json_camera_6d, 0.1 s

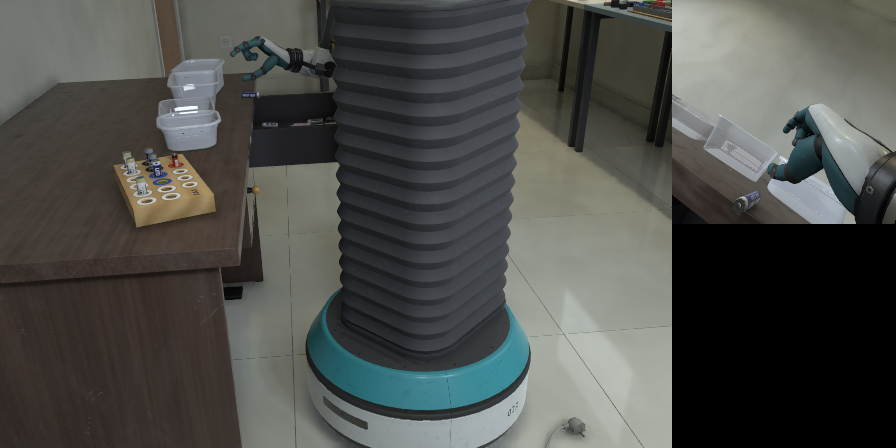R -250 -416 1669, -81 54 -22, -34 -74 -57, 37, tips 15 11 125, 14 82 125, 6 43 74, -10 40 66, -21 39 60. Base. Camera 1141, -3 -91 -42
{"arm": {"position": [-0.250, -0.416, 1.669], "rotation": [0.471, 0.394, -0.789, -0.340, -0.745, -0.574], "gripper": 0.037, "thumb": [0.015, 0.011, 0.125], "index": [0.014, 0.082, 0.125], "middle": [0.006, 0.043, 0.074], "ring": [-0.010, 0.040, 0.066], "little": [-0.021, 0.039, 0.060]}, "base": [0.000, 0.000, 0.000]}

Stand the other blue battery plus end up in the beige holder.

{"arm": {"position": [-0.248, -0.418, 1.673], "rotation": [0.247, 0.083, -0.966, -0.405, -0.896, -0.181], "gripper": 0.037, "thumb": [0.015, 0.011, 0.125], "index": [0.015, 0.082, 0.125], "middle": [0.006, 0.043, 0.074], "ring": [-0.010, 0.040, 0.066], "little": [-0.021, 0.039, 0.060]}, "base": [0.000, 0.000, 0.000]}
